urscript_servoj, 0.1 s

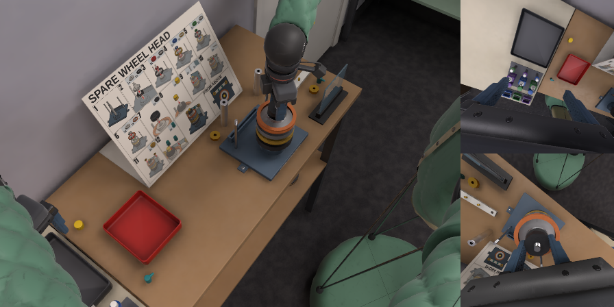R joints 96 30 -105 129 -94 77 -121, 525 7 1039, 0 0 -100, -64 77 1, 44. L joints -30 117 20 101 111 -73 19, 708 594 1186, 0 0 -100, 0 -100 0, 110. Torso joints 774. Camera 298 659 1903, 26 -47 -84, -88 -47 -1
servoj([1.6689, 0.5282, -1.8325, 2.2576, -1.6456, 1.3470, -2.1090]) # right
rq_move(154) # right
servoj([-0.5250, 2.0447, 0.3453, 1.7601, 1.9382, -1.2789, 0.3396]) # left
rq_move(0) # left
set_torso([0.774])

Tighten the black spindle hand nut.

servoj([1.6558, 0.5305, -1.8232, 2.2588, -1.6545, 1.3560, -1.6365]) # right
rq_move(176) # right
servoj([-0.5267, 2.0441, 0.3447, 1.7608, 1.9370, -1.2768, 0.3401]) # left
set_torso([0.776])
